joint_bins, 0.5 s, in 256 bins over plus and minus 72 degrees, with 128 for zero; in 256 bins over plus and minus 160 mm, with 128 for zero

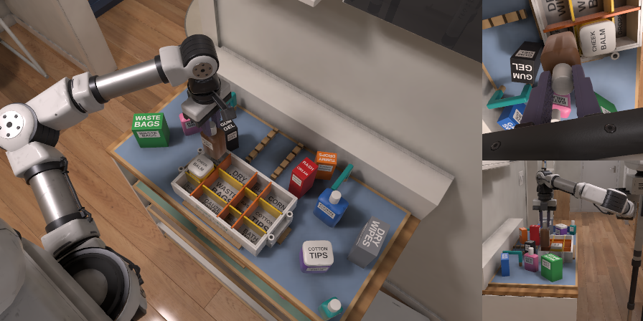R joints -77 104 74 110 71 100 52, 655 141 203, 0 0 -100, -100 0 0, 22. Torso joints 596. Base. Camera 319 -255 908, 38 34 -86, 64 -77 -3

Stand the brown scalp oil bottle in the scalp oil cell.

128 127 130 129 130 127 128 41 128 128 128 128
